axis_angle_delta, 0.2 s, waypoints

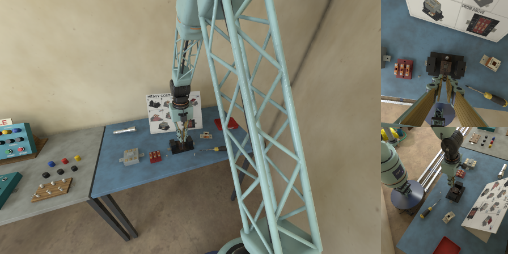R 704 1 118, 1 0 -100, -3 -100 0, 12. Base. Head -20 38. Camera 61 180 725, 74 -27 -61, -34 -94 0

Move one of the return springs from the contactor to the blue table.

position: -0.8 0.0 2.0; rotation: 0.31 0.95 0.01 0.6; gripper: 0.0
